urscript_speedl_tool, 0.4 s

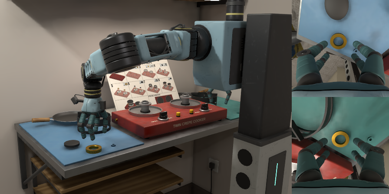R 390 394 1599, 0 100 -1, 95 0 -31, 60, tips 19 -38 131, 19 38 131, -19 38 131, -19 -37 131. L -184 386 1068, 1 100 0, 41 -1 91, 59, tips 19 37 131, 19 -38 131, -19 -38 131, -19 38 131. Base. Camera 464, 0 23 97, 100 -1 0

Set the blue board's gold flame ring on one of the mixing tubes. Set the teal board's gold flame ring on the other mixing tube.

speedl(in_tool([0.001, 0.001, 0.011, 0.00, 0.00, 0.00]), a=5) # right
rq_move(118) # right
set_thumb([0.000, 0.000, 0.000]) # right
set_index([0.000, 0.000, 0.000]) # right
set_middle([0.000, 0.000, 0.000]) # right
set_ring([0.000, 0.000, 0.000]) # right
speedl(in_tool([0.000, -0.002, 0.017, 0.00, 0.00, 0.00]), a=5) # left
rq_move(119) # left
set_thumb([0.000, 0.000, 0.000]) # left
set_index([0.000, 0.000, 0.000]) # left
set_middle([0.000, 0.000, 0.000]) # left
set_ring([0.000, 0.000, 0.000]) # left
set_base([0.000, 0.000, 0.000])
